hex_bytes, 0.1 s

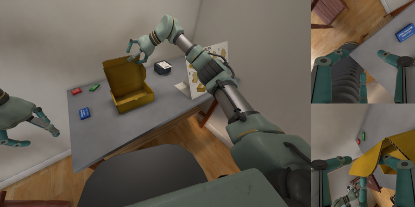R -135 244 569, -81 59 7, 41 64 -65, 59, tips 0 -37 139, 32 19 139, -32 19 139. L -395 334 175, 0 100 0, -39 0 92, 77, tips 0 47 146, 40 -23 146, -41 -23 147. Base. Camera 504, 0 73 68, 100 0 0

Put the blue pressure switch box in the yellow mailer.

80880A7428008008009618008008008008008008008008007FC7FD7FE800800800748800800800800800800800800800800800800
